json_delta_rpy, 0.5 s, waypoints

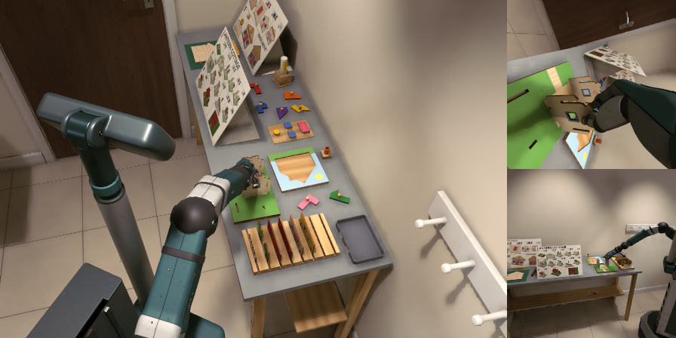R -25 737 893, 39 40 -83, -68 73 4, 0, tips 16 40 124, 21 54 125, 5 54 125. Base. Camera 346 -151 2072, -25 60 -76, 91 41 1

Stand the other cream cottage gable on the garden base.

{"arm": {"position": {"x": 0.4, "y": -0.3, "z": -6.5}, "rotation": {"roll": 0.0, "pitch": 0.1, "yaw": 0.1}, "thumb": {"thumb_x": 5.5, "thumb_y": 32.2, "thumb_z": -17.2}, "index": {"index_x": -1.3, "index_y": -23.8, "index_z": -12.8}, "middle": {"middle_x": 0.4, "middle_y": -9.9, "middle_z": -5.3}}}
